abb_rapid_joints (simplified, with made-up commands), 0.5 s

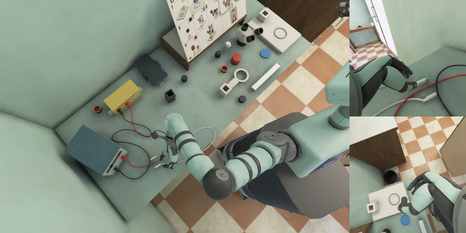R joints 140 93 -82 116 -120 121 -36, 528 -276 262, 72 35 -60, -27 -66 -70, 12, tips 14 22 91, 14 56 91, 5 37 62. L joints 64 127 -73 112 -138 128 -22, 259 633 44, -7 59 -81, 99 12 0, 20, tips 13 -23 105, 17 -55 106, 4 -56 106. Torso joints 91. Base. Camera 209 615 940, 24 -12 -96, -40 -91 1
T_ROB_R: MoveAbsJ [140.3,93.1,-81.9,115.5,-120.3,121.1,-35.8], v10, fine, tool0;
T_ROB_R: g_MoveTo 11.9;
T_ROB_R: Set_thumb [14.2,22.1,90.8];
T_ROB_R: Set_index [14.3,56.5,91.3];
T_ROB_R: Set_middle [4.9,36.8,61.9];
T_ROB_L: MoveAbsJ [63.7,126.9,-73.5,112.5,-137.6,128.4,-21.9], v10, fine, tool0;
T_ROB_L: g_MoveTo 19.8;
T_ROB_L: Set_thumb [12.5,-23.2,104.6];
T_ROB_L: Set_index [17.3,-55.4,105.8];
T_ROB_L: Set_middle [3.8,-55.8,105.6];
Set_torso [90.8];
Set_base [0.0,0.0,0.0];

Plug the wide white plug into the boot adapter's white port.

T_ROB_R: g_MoveTo 12.1;
T_ROB_R: Set_thumb [14.3,22.1,90.9];
T_ROB_R: Set_index [14.0,56.3,91.3];
T_ROB_R: Set_middle [4.9,36.9,62.1];
T_ROB_L: MoveAbsJ [63.5,124.7,-78.0,108.6,-135.7,121.3,-19.2], v80, fine, tool0;
T_ROB_L: g_MoveTo 19.5;
T_ROB_L: Set_thumb [12.5,-23.6,104.2];
T_ROB_L: Set_index [17.3,-54.8,105.3];
T_ROB_L: Set_middle [3.8,-55.7,105.6];
Set_base [0.0,-0.1,0.0];
